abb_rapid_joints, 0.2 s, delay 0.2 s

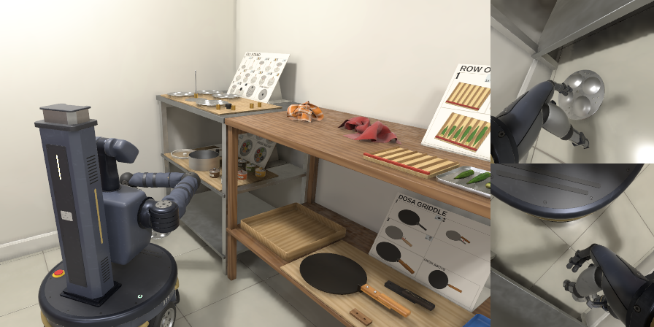R joints 92 -6 -91 101 83 -98 -43, 384 79 329, 66 -38 -65, -56 32 -76, 23, tips 15 28 125, 24 66 125, 7 66 125, -10 40 66, -21 39 60. L joints 51 36 -69 63 46 -41 31, 658 277 60, -3 0 -100, -100 7 3, 96, tips 15 12 123, 24 -106 124, 6 -106 125, -10 -40 66, -21 -39 60. Torso joints 30. Base. Camera -976 -900 1168, 90 30 -33, 33 -95 2
T_ROB_R: MoveAbsJ [92.1,-6.3,-90.7,101.3,83.2,-98.0,-42.9], vmax, fine, tool0;
T_ROB_R: g_MoveTo 22.9;
T_ROB_R: Set_thumb [14.8,28.2,124.5];
T_ROB_R: Set_index [23.8,66.0,125.1];
T_ROB_R: Set_middle [6.6,66.2,124.9];
T_ROB_R: Set_ring [-10.1,40.2,66.0];
T_ROB_R: Set_little [-21.5,38.8,59.7];
T_ROB_L: MoveAbsJ [50.5,36.4,-69.0,63.1,45.7,-40.6,31.3], vmax, fine, tool0;
T_ROB_L: g_MoveTo 96.0;
T_ROB_L: Set_thumb [14.9,12.4,122.9];
T_ROB_L: Set_index [23.7,-106.0,124.1];
T_ROB_L: Set_middle [6.0,-106.1,125.1];
T_ROB_L: Set_ring [-9.7,-40.0,66.4];
T_ROB_L: Set_little [-21.5,-39.2,59.5];
Set_torso [29.6];
Set_base [0.0,0.0,0.0];

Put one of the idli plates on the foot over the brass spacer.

T_ROB_R: g_MoveTo 22.6;
T_ROB_R: Set_thumb [14.8,28.7,124.5];
T_ROB_R: Set_index [23.7,65.8,125.6];
T_ROB_R: Set_middle [6.6,66.3,124.9];
T_ROB_R: Set_ring [-10.1,40.2,65.9];
T_ROB_R: Set_little [-21.2,38.8,59.8];
T_ROB_L: MoveAbsJ [48.7,32.9,-69.2,56.0,45.8,-36.0,28.9], vmax, fine, tool0;
T_ROB_L: Set_thumb [14.9,12.2,122.6];
T_ROB_L: Set_index [23.6,-106.3,124.1];
T_ROB_L: Set_middle [6.0,-106.3,125.1];
T_ROB_L: Set_ring [-9.8,-40.5,66.4];
T_ROB_L: Set_little [-20.9,-39.2,59.8];
Set_base [-0.1,0.0,0.0];
